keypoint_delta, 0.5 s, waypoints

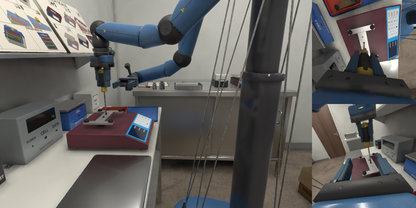R -177 151 976, -25 6 -97, -97 -1 25, 70. L -232 123 846, -1 100 1, 89 1 -46, 31. Base. Camera 363, 0 25 97, 100 1 0

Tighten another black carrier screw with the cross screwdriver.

R499500500499501500499501500 L498503502453500502549501493 B500500500
